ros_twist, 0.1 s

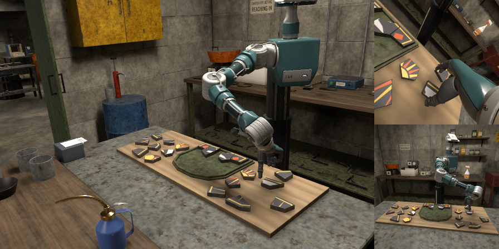R 491 -231 81, -1 0 -100, -78 63 1, 89, tips 15 -5 125, 24 99 126, 7 99 126, -10 40 66, -21 39 59. Base. Camera 1536 -539 636, -95 2 -32, 4 100 -6

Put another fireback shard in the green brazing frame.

twist: {linear: {x: 0.046, y: 0.018, z: -0.057}, angular: {x: 0.01, y: 0.00, z: -0.28}}
gripper: {position: 0.089}
thumb: {thumb_x: 0.000, thumb_y: 0.000, thumb_z: 0.000}
index: {index_x: 0.000, index_y: 0.000, index_z: 0.000}
middle: {middle_x: 0.000, middle_y: 0.000, middle_z: 0.000}
ring: {ring_x: 0.000, ring_y: 0.000, ring_z: 0.000}
little: {little_x: 0.000, little_y: 0.000, little_z: 0.000}
cmd_vel: {linear: {x: 0.000, y: 0.000}, angular: {z: 0.00}}
